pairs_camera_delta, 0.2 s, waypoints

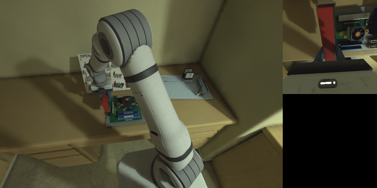R -217 20 771, 0 64 77, 99 -10 8, 37. Camera 778, 0 -64 -77

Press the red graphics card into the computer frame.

position x=+1 y=+20 z=+26 rotation rx=+0.2 ry=-0.1 rz=+0.1 grip=-36
